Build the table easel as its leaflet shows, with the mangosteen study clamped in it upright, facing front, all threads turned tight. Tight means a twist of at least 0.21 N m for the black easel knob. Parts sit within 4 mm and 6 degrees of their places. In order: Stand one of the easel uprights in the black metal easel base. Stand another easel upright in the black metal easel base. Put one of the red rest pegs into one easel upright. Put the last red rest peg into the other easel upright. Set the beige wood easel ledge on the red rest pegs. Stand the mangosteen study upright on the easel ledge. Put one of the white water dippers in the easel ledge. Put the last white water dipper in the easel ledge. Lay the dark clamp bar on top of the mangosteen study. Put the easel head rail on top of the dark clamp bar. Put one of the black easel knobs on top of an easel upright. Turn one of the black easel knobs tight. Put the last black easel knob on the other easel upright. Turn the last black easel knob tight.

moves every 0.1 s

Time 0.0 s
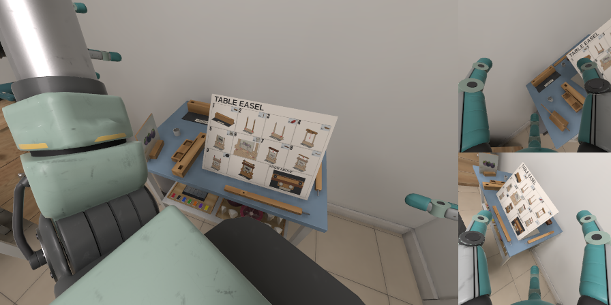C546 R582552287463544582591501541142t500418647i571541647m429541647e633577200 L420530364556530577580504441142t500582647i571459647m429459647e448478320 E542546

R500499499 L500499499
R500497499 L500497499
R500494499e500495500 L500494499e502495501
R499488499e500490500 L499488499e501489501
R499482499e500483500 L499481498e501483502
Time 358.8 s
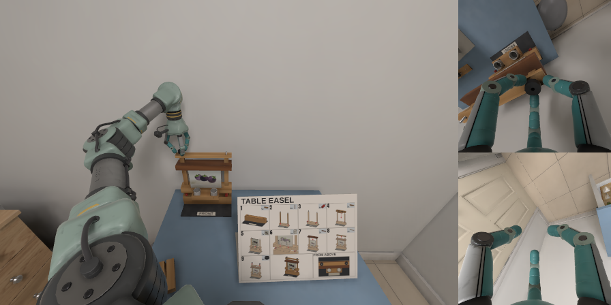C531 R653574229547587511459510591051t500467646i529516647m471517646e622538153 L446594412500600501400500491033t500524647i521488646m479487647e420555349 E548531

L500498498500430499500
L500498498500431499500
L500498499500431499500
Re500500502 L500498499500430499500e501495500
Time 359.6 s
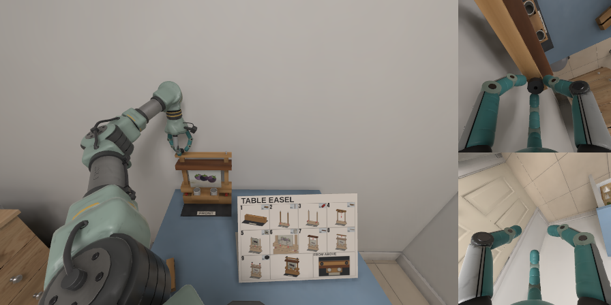C531 R653574229547587511459510591051t500467646i529516647m471517646e622538153 L446593412500600501516501401033t500524647i521488646m479487647e419553349 E548531

L500498498500431499500
L500498498501431499500
L500498499501431499500
L499498499500430499500
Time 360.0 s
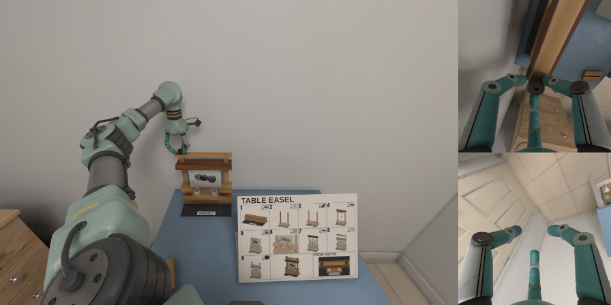C531 R653574229547587511459510591051t500467646i529516647m471517646e622538153 L446593412500600502583501444033t500525647i521488646m479487647e419553348 E548531

L499498499500442499500
L500498498500464499500
hold
hold
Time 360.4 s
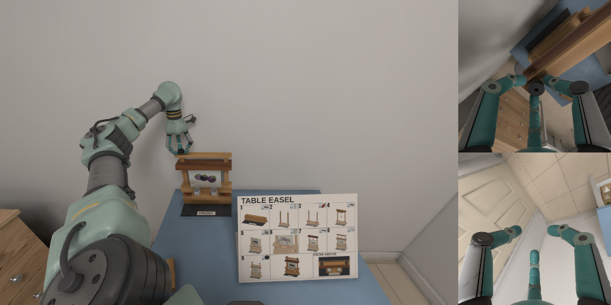C531 R653574229547587511459510591051t500467646i529516647m471517646e622538153 L446593412500600501598500483033t500525647i521488646m479487647e419553348 E548531

Lt500494500i496502500m505503500
hold
Lt500494500m505503500
Lt500500499i496502500m501501499
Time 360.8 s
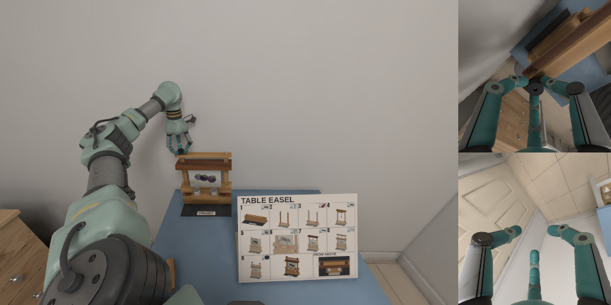C531 R653574229547587512459510591051t500467646i529516647m471517646e622538153 L446593412500600501598500483025t500520647i518490646m482489648e419553348 E548531

Li496502500m500501499
L499499499i496502500
Li496502500
Lt500496499i497501498m505503498
Lt500493497i494503496m509505496
Lt500490496i490505494m513507494
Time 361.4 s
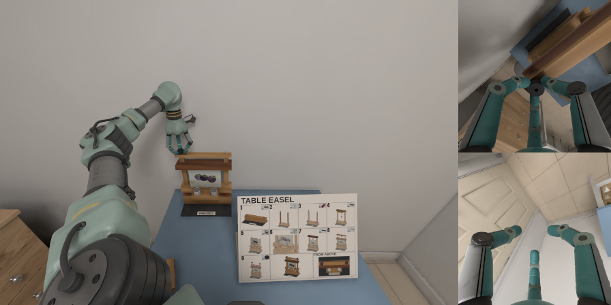C531 R653574229547587511459510591051t500467646i529516647m471517646e622538153 L446593412500600501598500482023t500520646i515492646m483490646e419553348 E548531

L500498498500512501500
L500498498500534501500t500494498i494503497m508505496
L500498498500554501500
L500498498500565501500
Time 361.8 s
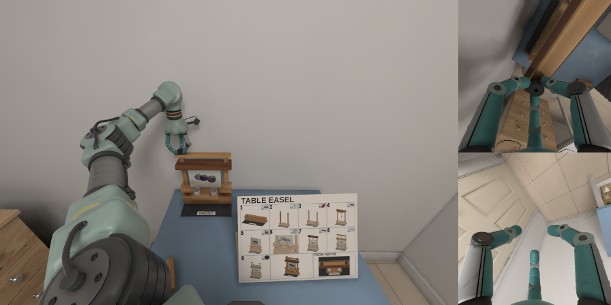C531 R653574229547587511459510591051t500467646i529516647m471517646e622538153 L446593412500600501583501445022t500520646i515492646m483490646e419553348 E548531

L500498498500569501500
L499498498500570501500i493504497m509505496
L499498499500570501500t500492497i492505496m510505495
L499498499500569501500t500491497i491505496m512506495
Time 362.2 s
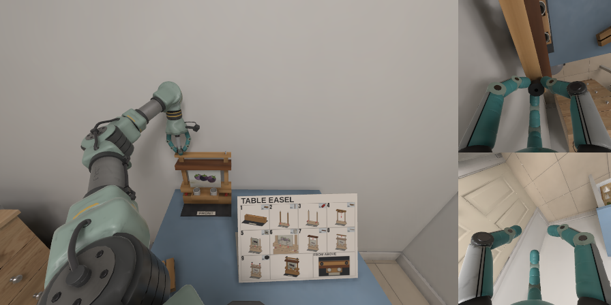C531 R653574229547587511459510591051t500467646i529516647m471517646e621538153 L446593412500600501517501401022t500520646i515492646m483490646e419554349 E548531

L499498499500569501500
L499498498500570501500e502498500
L500498498500570501500i490506495
L500498498500570501500
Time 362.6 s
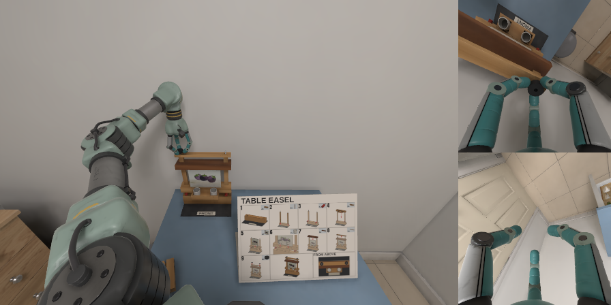C531 R653574229547587512459510591051t500467646i529516647m471517646e621538153 L446593412500600501439501420022t500519646i515492646m483489647e419554349 E548531

L500498499500569501500
L500498499500570501500
L500498499500570501500
L500498498500570501500
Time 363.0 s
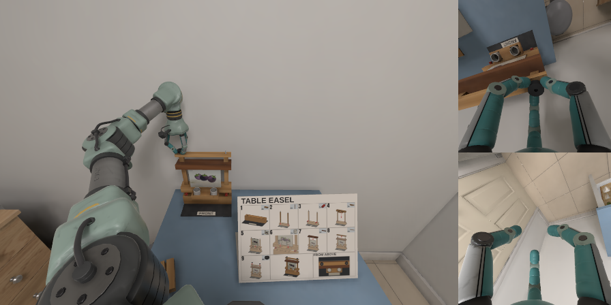C531 R653574229547587511459510591051t500467646i529516647m471517646e622538153 L446593412500600501400500490022t500519646i515492646m483489647e420554349 E548531

L500498498500569501500
L500498498500569501500
L500497499500570501500
L500498499500570501500
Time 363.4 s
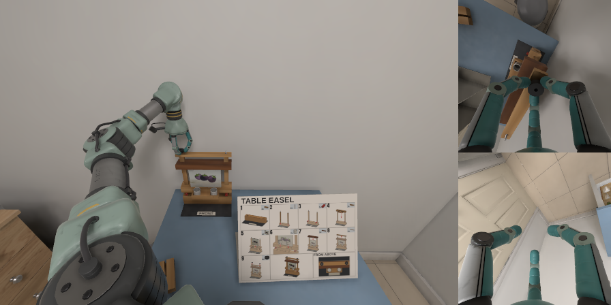C531 R653574229547587511459510591051t500467646i529516647m471517646e622538153 L446593412500600501425499566022t500520647i515492646m483489647e420555349 E548531

L500498499500570501500
L500498498500569501500
L500497498500570501500
L500497498500570501500e502500501
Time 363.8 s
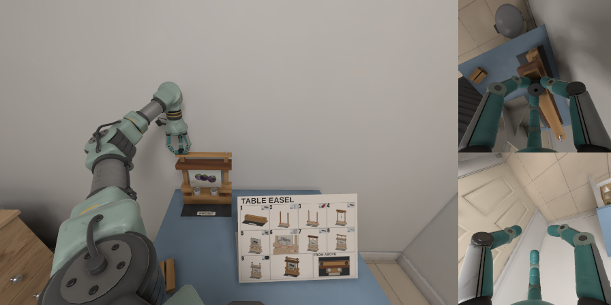C531 R653574229547587511459510591051t500467646i529516647m471517646e622538153 L445593412500600501497499600022t500519647i515492646m483489647e420556349 E548531

L500497498500558500500
L500498498500535500500
Lt500493497i492504496m510506495
L500497498501504500500t500495497i494503497m508506496
